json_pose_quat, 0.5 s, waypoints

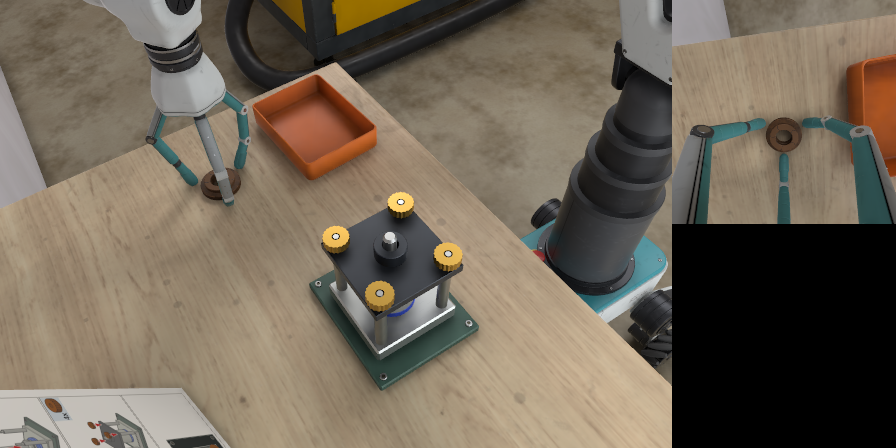R 654 -198 11, 0 0 -100, -80 59 0, 64, tips 0 -39 199, 34 19 199, -33 19 199. Camera 750 373 594, -26 -56 -79, -86 51 -8
{"arm": {"position": [0.654, -0.198, 0.011], "rotation": [0.002, -0.450, 0.893, 0.000], "gripper": 0.064, "thumb": [0.000, -0.039, 0.199], "index": [0.034, 0.019, 0.199], "middle": [-0.033, 0.019, 0.199]}}

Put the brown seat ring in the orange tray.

{"arm": {"position": [0.655, -0.198, 0.010], "gripper": 0.037, "thumb": [0.000, -0.027, 0.198], "index": [0.023, 0.014, 0.198], "middle": [-0.023, 0.013, 0.198]}}
